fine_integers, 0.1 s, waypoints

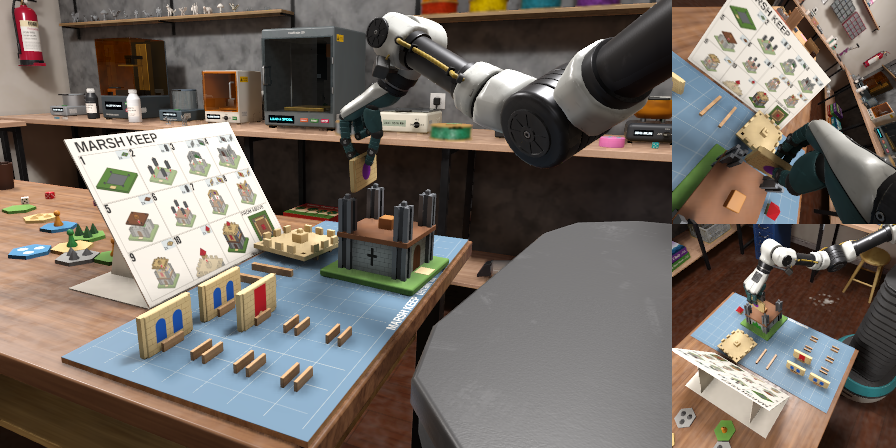R 597 -535 222, 1 -14 -99, 100 9 0, 8, tips 15 34 124, 24 57 126, 7 57 126, -10 42 58, -22 41 53. Base. Camera 88 248 357, 57 -78 -27, -81 -59 0
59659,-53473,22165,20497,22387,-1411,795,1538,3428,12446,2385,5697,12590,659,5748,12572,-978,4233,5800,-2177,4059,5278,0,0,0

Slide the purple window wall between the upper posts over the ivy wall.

59923,-53418,21745,20748,22109,-1956,0,1636,4290,12153,2290,5175,12452,600,5409,12424,-978,4232,5696,-2123,4102,5240,-1,-2,-2
